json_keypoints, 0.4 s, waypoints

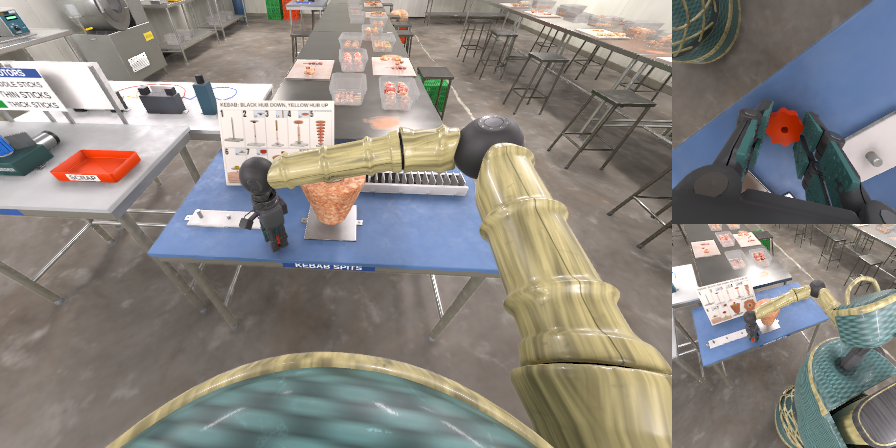R 594 241 731, -1 0 -100, 76 65 -1, 36. Base. Head 6 47. Camera 130 9 1316, 68 7 -73, 11 -99 0
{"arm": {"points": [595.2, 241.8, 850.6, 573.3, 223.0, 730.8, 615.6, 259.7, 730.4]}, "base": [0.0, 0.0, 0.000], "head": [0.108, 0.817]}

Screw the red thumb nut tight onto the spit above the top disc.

{"arm": {"points": [594.3, 234.1, 927.1, 585.1, 215.3, 806.7, 613.0, 252.1, 807.7]}, "head": [0.123, 0.817]}
